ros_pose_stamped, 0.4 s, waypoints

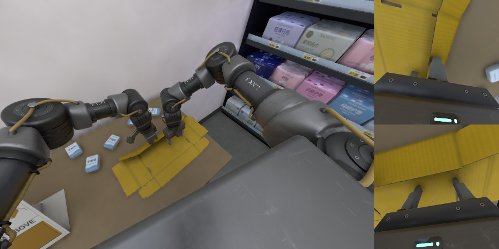R 489 -144 15, 0 0 -100, 27 -96 0, 76. L 512 -13 45, 1 0 -100, 97 25 1, 0. Base. Camera 111 -32 664, 54 -26 -80, -44 -90 0
right_pose: {position: {x: 0.4888, y: -0.1438, z: 0.0148}, orientation: {x: 0.990, y: 0.139, z: 0.001, w: 0.001}}
right_gripper: {position: 0.0760}
left_pose: {position: {x: 0.5116, y: -0.0130, z: 0.0447}, orientation: {x: 0.612, y: 0.791, z: 0.004, w: 0.005}}
left_gripper: {position: 0.0000}
base: {forward: 0.0000, left: 0.0000, turn_left: 0.000}

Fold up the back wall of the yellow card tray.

right_pose: {position: {x: 0.4898, y: -0.1442, z: 0.0016}, orientation: {x: 0.991, y: 0.131, z: -0.001, w: 0.000}}
left_pose: {position: {x: 0.5064, y: -0.0144, z: 0.0244}, orientation: {x: 0.613, y: 0.790, z: 0.002, w: 0.001}}
left_gripper: {position: 0.0002}
base: {forward: 0.0001, left: 0.0000, turn_left: 0.000}
